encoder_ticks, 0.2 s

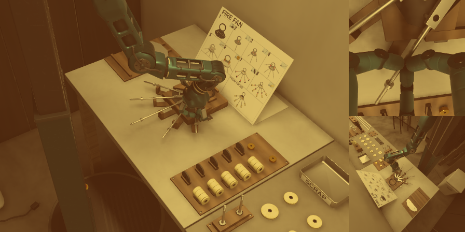R joints 9 14 65 7 -113 5, 396 -30 55, 10 5 -99, 96 -26 9, 3, tips 0 -13 136, 7 4 137, -7 4 137. Torso joints 844. Base. Camera -40 -1200 1324, 20 67 -71, 96 -27 1
2154,2204,2789,2128,759,2103,3,0,-13,136,7,4,137,-7,4,137,844,0,0,2048

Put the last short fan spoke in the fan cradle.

2162,2212,2757,2124,776,2085,0,0,-7,133,0,0,131,0,0,132,844,0,0,2048
